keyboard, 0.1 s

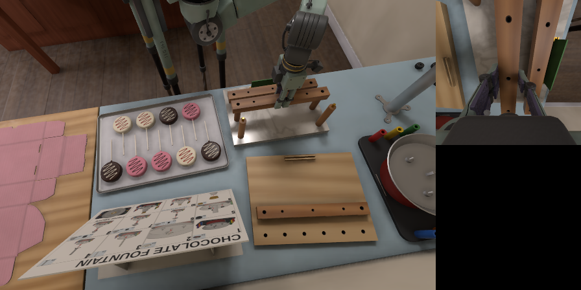R 182 579 415, 0 100 0, -15 0 99, 34. Base. Camera 694, -3 92 40, 100 4 0

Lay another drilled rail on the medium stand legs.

> a1 f1 s1 z10
